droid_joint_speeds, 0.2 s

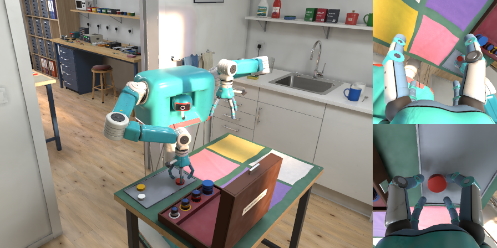R joints 68 57 -79 115 -102 77 105, 394 -220 41, -1 0 -100, -84 54 1, 58, tips 0 -36 123, 36 0 123, 0 36 123, -36 0 123. L joints 109 35 -71 94 -68 95 79, 390 25 319, 0 0 -100, 100 -9 0, 126, tips 0 73 123, 73 0 123, 0 -73 123, -73 0 123. Torso joints 436. Base. Camera 1367 -912 847, -74 54 -41, 58 81 2

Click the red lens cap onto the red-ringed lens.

[-0.04, 0.01, -0.02, 0.03, -0.05, -0.02, 0.02, 0.54, 0.000, 0.000, 0.000, 0.000, 0.000, 0.000, 0.000, 0.000, 0.000, 0.000, 0.000, 0.000, 0.00, 0.00, 0.00, 0.00, 0.00, 0.00, 0.00, 0.00, 0.000, 0.000, 0.000, 0.000, 0.000, 0.000, 0.000, 0.000, 0.000, 0.000, 0.000, 0.000, 0.000, 0.000, 0.000, 0.00]
